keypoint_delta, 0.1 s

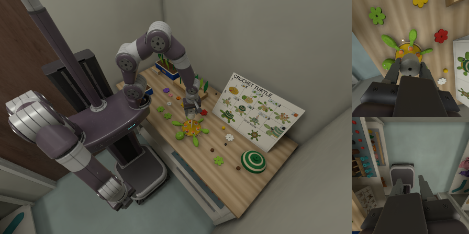R -239 754 130, 1 100 -1, -64 0 -77, 44. L 60 740 601, 0 100 7, 98 -1 18, 51. Base. Camera 876, -4 79 61, 100 4 0

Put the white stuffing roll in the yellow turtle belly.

R500500500 L501500495493500498506500501 B500500500
